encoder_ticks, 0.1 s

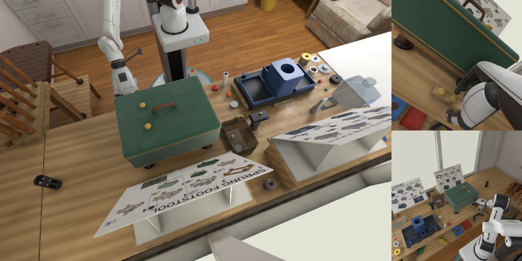R joints 53 26 121 77 40 -140, 498 -330 43, 14 1 -99, 99 1 14, 26, tips 22 33 176, 21 100 178, 9 62 105, -14 57 94, -30 56 84. Torso joints 515. Base. Camera 1123 -218 798, -44 13 -89, 33 94 -2
2646,2342,3428,2919,2505,458,26,22,33,176,21,100,178,9,62,105,-14,57,94,-30,56,84,515,0,0,2048

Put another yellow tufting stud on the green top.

2636,2351,3418,2921,2492,469,26,21,33,177,21,100,178,9,62,105,-14,57,94,-30,56,84,515,0,0,2048
